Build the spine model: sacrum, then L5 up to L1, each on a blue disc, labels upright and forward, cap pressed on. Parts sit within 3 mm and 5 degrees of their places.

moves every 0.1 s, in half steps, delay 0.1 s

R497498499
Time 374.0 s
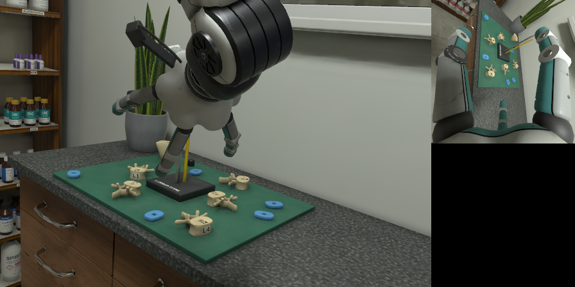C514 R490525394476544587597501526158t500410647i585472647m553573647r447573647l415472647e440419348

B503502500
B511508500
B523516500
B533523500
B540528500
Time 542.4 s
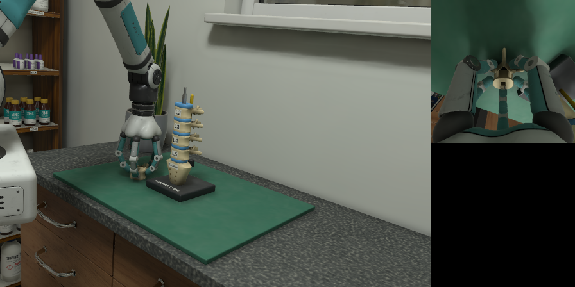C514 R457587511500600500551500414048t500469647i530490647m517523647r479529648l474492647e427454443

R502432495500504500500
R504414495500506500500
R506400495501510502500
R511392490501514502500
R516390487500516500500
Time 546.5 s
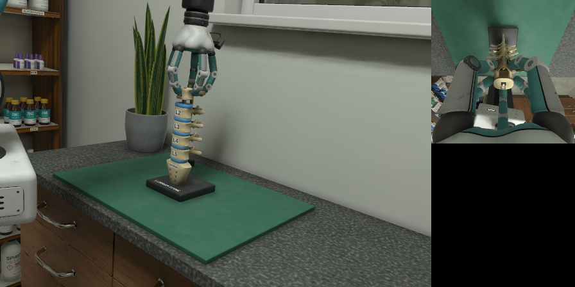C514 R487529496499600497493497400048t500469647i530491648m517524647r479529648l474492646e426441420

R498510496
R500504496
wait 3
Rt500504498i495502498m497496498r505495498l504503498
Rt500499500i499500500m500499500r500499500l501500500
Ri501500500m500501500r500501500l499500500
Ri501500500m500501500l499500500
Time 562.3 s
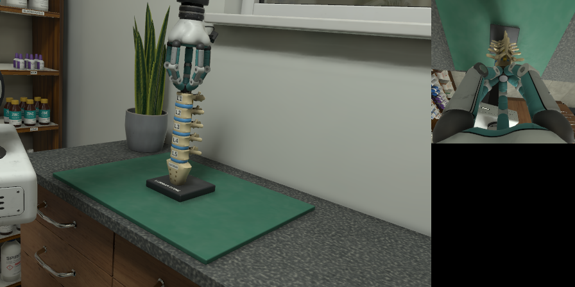C514 R484525493500600500503500400018t500484646i516495647m511514646r489514647l484495647e423439415

Rt500500499i500500499m500500499r500500499
Rt500500499i500500499m500500499r500500499l500500499
R499498498t500497499i503499499m502503499r498503499l497499499
R499498498t500491500i508497500m505507500r495506499l492497499
Rt500488501i510496501m506509501r494508500l489496500
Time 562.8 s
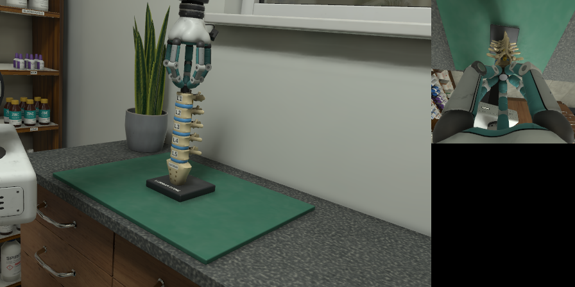C514 R485524493500600500503500400023t500481646i518494646m512516645r488516646l482494646e422439415

Ri508497501r496506501l492497501
Rm502503501
Rt500499500
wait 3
R500500496
hold
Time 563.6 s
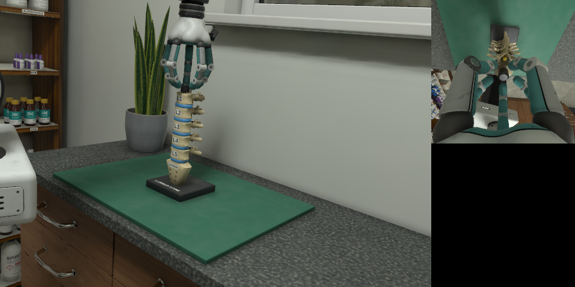C514 R484524494500600500503500400042t500471647i527491647m517524647r483523647l473491647e423439415

hold
R498496496
R498490496
R498482496
R496474493
R488470486502500499500
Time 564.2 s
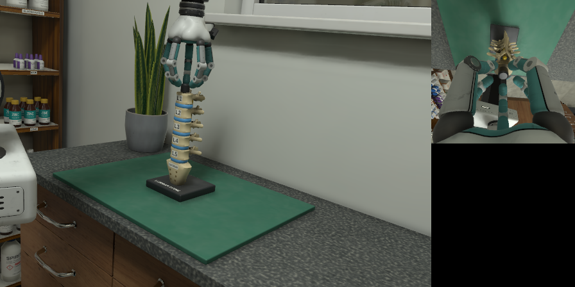C514 R484523493500600500503500400042t500471647i527491647m517524647r483523647l473491647e422439415

R478466475505500497500
R466464461506500495500
R456466446510500493500
R449472441511500492500
R449478441511500490500
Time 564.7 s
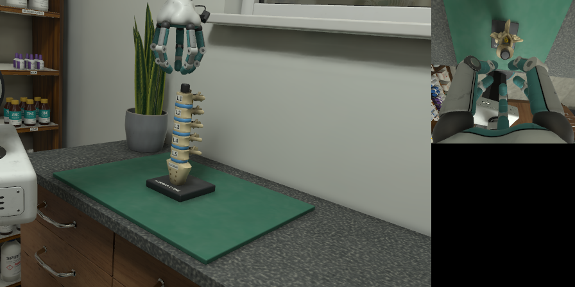C514 R478514486504600505503505400042t500471647i527491647m517524647r483523647l473491647e413436403

R458484450509500491500
R470490464508500494500
R482496478505500497500
R494498489
hold
